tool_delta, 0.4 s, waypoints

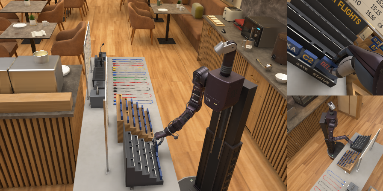R 141 1294 1377, -23 97 -10, -97 -24 -9, 8, tips 13 27 105, 21 48 106, 5 48 106, -8 36 47, -18 34 43. Base. Camera 1379, 2 54 84, 100 -4 0

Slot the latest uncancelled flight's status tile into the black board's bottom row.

R495502511500502501492t501511497i499495498m500496498r500500500l500500500 B500500500
